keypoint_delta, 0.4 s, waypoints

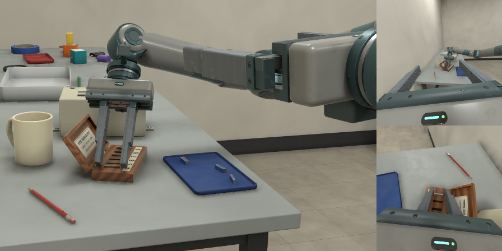R -138 392 1143, -6 77 -64, -100 0 9, 38. L 69 97 631, -48 7 87, 87 -5 48, 128. Camera 429, 1 27 96, 100 -3 0

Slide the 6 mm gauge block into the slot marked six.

R507495560499501501499501501 L500500500500500500500500500
